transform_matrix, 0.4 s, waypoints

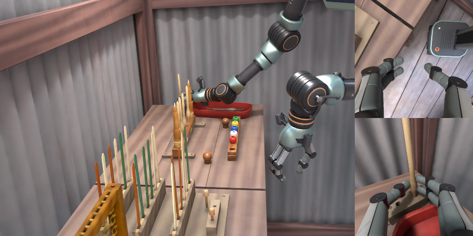R 393 -685 69, 49 -85 -21, -87 -50 -1, 10, tips 0 -15 146, 12 12 147, -12 13 147. L 429 161 107, 0 -22 -98, -100 0 0, 41, tips 0 30 146, 12 -28 147, -12 -28 146. Base. Camera 993 929 613, -31 -88 -35, -93 36 -7
right matrix: 0.097 -0.869 0.486 0.393 -0.183 -0.495 -0.849 -0.685 0.978 -0.007 -0.207 0.069; gripper: 0.010; thumb: 0.000 -0.015 0.146; index: 0.012 0.012 0.147; middle: -0.012 0.013 0.147
left matrix: -0.003 -1.000 0.002 0.429 -0.975 0.003 -0.221 0.161 0.221 -0.003 -0.975 0.107; gripper: 0.041; thumb: 0.000 0.030 0.146; index: 0.012 -0.028 0.147; middle: -0.012 -0.028 0.146
base: 0.000 0.000 0.000

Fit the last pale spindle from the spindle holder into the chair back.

right matrix: 0.104 -0.869 0.484 0.393 -0.184 -0.496 -0.849 -0.685 0.977 0.000 -0.211 0.071; gripper: 0.000; thumb: 0.000 0.006 0.136; index: 0.012 -0.002 0.141; middle: -0.012 -0.003 0.140
left matrix: -0.006 -1.000 -0.005 0.429 -0.975 0.007 -0.222 0.161 0.222 0.004 -0.975 0.107; index: 0.012 -0.029 0.147; middle: -0.012 -0.029 0.146
base: 0.000 0.000 0.001
